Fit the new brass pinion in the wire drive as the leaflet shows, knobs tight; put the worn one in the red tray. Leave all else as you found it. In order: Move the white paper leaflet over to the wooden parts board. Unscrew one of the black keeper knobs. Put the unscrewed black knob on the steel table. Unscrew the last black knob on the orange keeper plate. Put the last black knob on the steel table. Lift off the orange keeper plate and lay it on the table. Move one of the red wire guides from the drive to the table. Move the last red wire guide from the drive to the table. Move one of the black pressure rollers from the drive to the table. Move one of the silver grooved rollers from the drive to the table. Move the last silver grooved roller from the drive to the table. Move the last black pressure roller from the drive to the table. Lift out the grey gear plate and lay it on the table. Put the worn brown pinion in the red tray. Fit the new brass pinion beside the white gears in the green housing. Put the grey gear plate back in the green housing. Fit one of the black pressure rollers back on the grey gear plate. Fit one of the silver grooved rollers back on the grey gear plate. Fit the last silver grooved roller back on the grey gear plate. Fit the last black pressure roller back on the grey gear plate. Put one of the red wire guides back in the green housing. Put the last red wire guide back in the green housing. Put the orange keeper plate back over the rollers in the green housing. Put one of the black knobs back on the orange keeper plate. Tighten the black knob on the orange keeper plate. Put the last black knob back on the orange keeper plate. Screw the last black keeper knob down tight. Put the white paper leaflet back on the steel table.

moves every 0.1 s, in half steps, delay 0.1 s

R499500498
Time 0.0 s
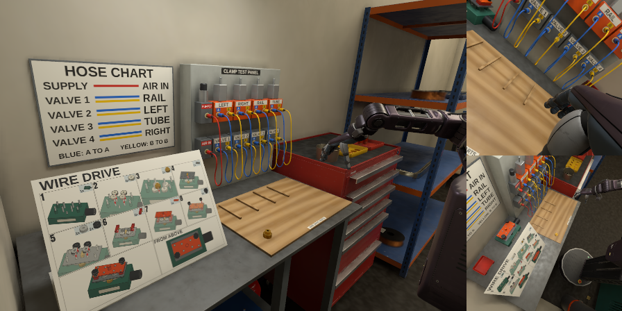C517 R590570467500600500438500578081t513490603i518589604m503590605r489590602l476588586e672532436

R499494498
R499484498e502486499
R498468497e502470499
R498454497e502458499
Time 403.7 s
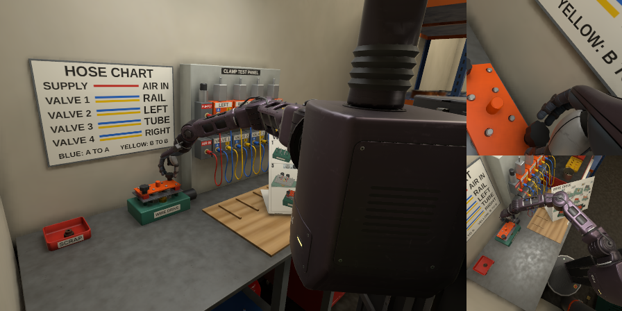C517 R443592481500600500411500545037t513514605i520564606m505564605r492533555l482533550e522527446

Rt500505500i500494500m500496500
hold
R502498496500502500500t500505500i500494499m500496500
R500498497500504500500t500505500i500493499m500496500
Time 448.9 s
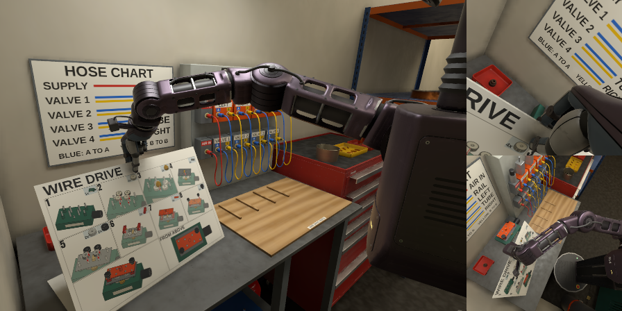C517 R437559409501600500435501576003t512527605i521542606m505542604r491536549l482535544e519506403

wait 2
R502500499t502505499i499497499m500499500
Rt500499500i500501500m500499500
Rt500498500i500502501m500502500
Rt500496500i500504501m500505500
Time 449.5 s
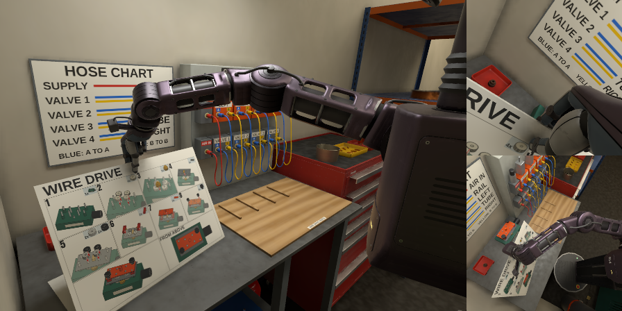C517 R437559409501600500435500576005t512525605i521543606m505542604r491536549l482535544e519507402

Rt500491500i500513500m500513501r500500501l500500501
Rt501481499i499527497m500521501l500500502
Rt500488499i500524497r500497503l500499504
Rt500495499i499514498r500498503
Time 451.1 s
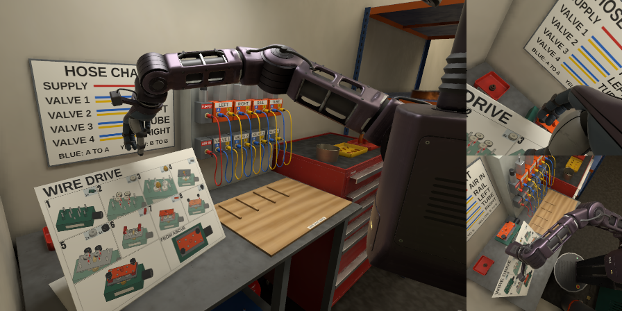C517 R443544402499600501435499576040t513513604i520566606m505566605r492533556l482533550e524496404

R540488450e518462494
R530492463e514466489
R519494476e508478491
Re505490496
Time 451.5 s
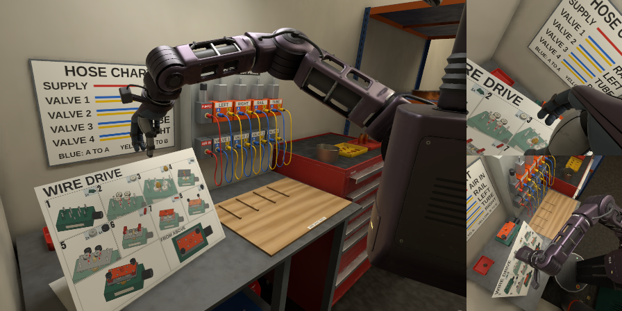C517 R451542393500600501435499576040t513513604i520566606m505566605r492533556l482533550e528488404

hold
hold
hold
hold
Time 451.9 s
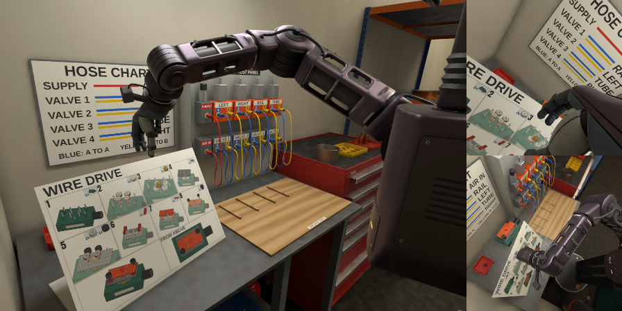C517 R451542393500600500435500576040t513513604i520566606m505566605r492533556l482533550e529487403

hold
hold
hold
hold
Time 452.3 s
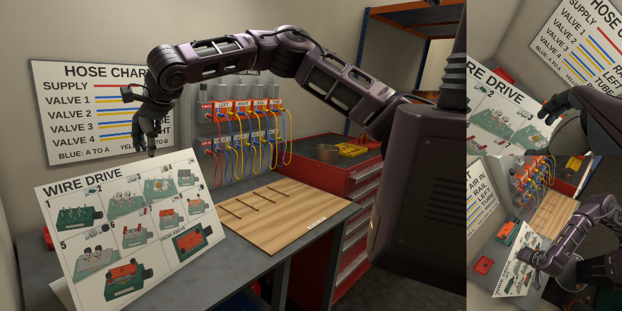C517 R451542393500600500435500576040t513513604i520566606m505566605r492533556l482533550e528487403

hold
hold
hold
hold
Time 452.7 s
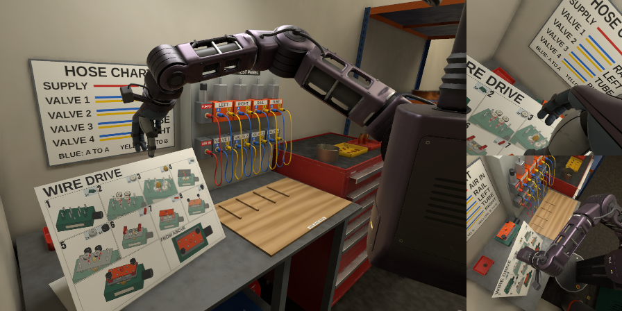C517 R451542393500600500435500576040t513513604i520566606m505566605r492533556l482533550e528487403

done
